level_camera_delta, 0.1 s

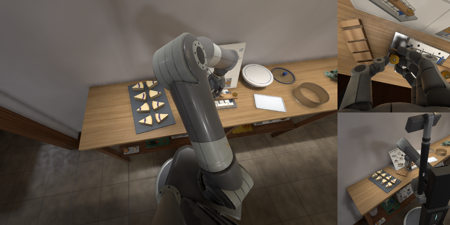R 260 668 485, -1 100 0, 92 0 39, 24, tips 0 -23 175, 30 17 176, 0 25 178, -30 17 176. Base. Camera 755, 0 88 47, 100 0 0

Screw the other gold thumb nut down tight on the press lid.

R502500500500555500485t500509497i500500500m500490497r500500500 B500500500
